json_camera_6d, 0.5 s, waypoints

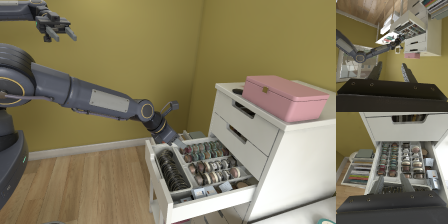R 42 112 698, 57 53 63, 45 44 -78, 46. L -395 -287 706, 68 65 -34, 64 -31 70, 54. Camera 1393, 7 -89 -45
{"right": {"position": [0.042, 0.112, 0.698], "rotation": [0.686, -0.728, -0.015, 0.448, 0.438, -0.779], "gripper": 0.046}, "left": {"position": [-0.395, -0.287, 0.706], "rotation": [-0.355, 0.695, 0.625, 0.641, -0.306, 0.704], "gripper": 0.054}}

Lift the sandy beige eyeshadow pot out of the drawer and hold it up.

{"right": {"position": [0.058, 0.154, 0.740], "rotation": [0.872, -0.486, 0.054, 0.298, 0.441, -0.847], "gripper": 0.046}, "left": {"position": [-0.395, -0.287, 0.706], "rotation": [-0.355, 0.695, 0.625, 0.641, -0.305, 0.704], "gripper": 0.054}}
